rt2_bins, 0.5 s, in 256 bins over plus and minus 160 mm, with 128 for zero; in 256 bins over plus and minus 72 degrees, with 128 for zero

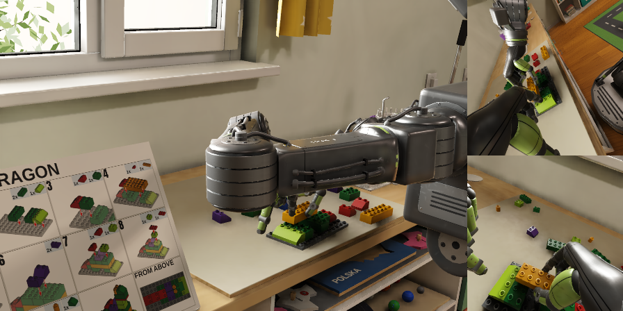R 388 55 63, -1 34 -94, 99 10 2, 16, tips 15 25 124, 15 66 126, 6 45 63, -10 43 56, -22 42 51. L 330 201 93, 1 0 -100, -18 98 0, 72, tips 15 12 123, 15 -105 124, 7 -44 74, -10 -40 66, -22 -39 60. Base. Camera -398 1085 558, 67 -69 -28, -70 -71 6

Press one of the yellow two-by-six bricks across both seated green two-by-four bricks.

0 128 128 126 128 128 128 253 127 128 128 128 128 128 128 128 128 128 128 128 128 128 128 128 128 128 128 128 128 65 128 128 128 128 128 128 128 128 128 128 128 128 128 128 128 128 128 128
